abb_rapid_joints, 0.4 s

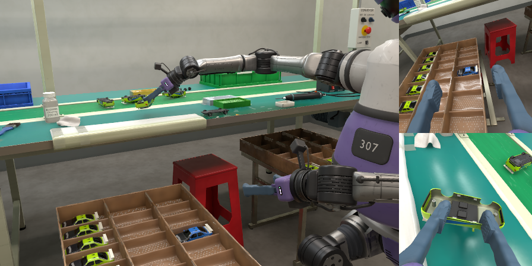R joints 113 88 -115 78 -121 42 41, 526 -764 828, 65 -47 -59, -59 -81 -1, 46. L joints 71 37 -90 96 137 -26 110, 501 -14 730, 8 -93 -35, -100 -9 0, 78. Torso joints 20. Camera 963 601 1074, -42 -87 -27, -90 44 -2
T_ROB_R: MoveAbsJ [112.8,88.4,-114.5,78.4,-120.5,42.1,40.7], vmax, fine, tool0;
T_ROB_R: g_MoveTo 46.2;
T_ROB_L: MoveAbsJ [70.6,37.2,-90.1,95.7,136.7,-26.1,109.9], vmax, fine, tool0;
T_ROB_L: g_MoveTo 78.1;
Set_torso [19.7];

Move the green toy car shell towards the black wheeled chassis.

T_ROB_R: MoveAbsJ [114.6,100.6,-113.7,99.0,-145.2,58.0,65.5], vmax, fine, tool0;
T_ROB_R: g_MoveTo 40.6;
T_ROB_L: MoveAbsJ [70.8,37.3,-90.2,95.8,136.7,-26.0,110.1], vmax, fine, tool0;
